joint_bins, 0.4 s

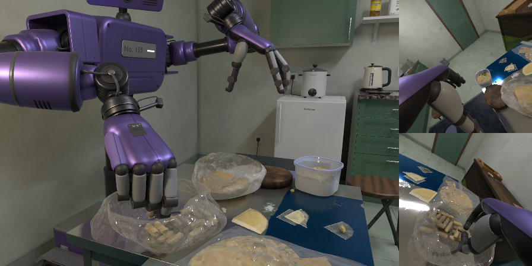R joints 10 82 -14 126 42 -74 74, 630 -644 759, -1 1 -100, 87 -49 -1, 0, tips 29 65 194, 31 99 197, 12 78 113, -17 74 101, -38 72 91. L joints 105 13 -80 105 63 -99 87, 714 -53 1030, 0 0 -100, -100 0 0, 168, tips 26 19 216, 37 -182 218, 7 -183 219, -22 -184 213, -49 -181 180. Torso joints 343. Camera 1003 -1199 1090, -41 89 -20, 91 41 0

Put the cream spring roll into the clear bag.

127 123 123 125 120 131 128 0 128 128 128 128 128 128 128 128 128 128 128 128 128 128 128 128 128 128 128 128 128 128 255 128 128 128 128 128 128 128 128 128 128 128 128 128 128 128 127
